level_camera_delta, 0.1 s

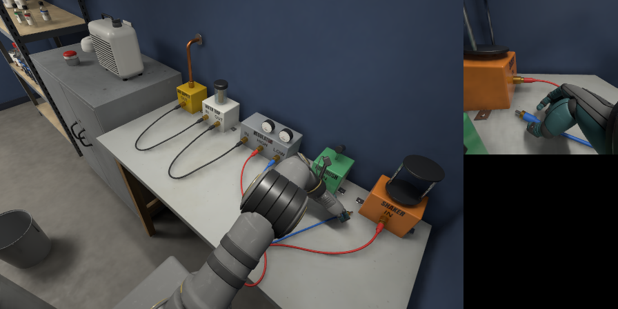R 351 621 410, 59 77 22, 34 0 -94, 16, tips 12 20 104, 14 59 105, 5 36 68. Base. Camera 651, 2 69 72, 100 -3 0

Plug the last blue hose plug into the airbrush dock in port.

R509515501501501499484t502520495i502483495m500500494 B500500500
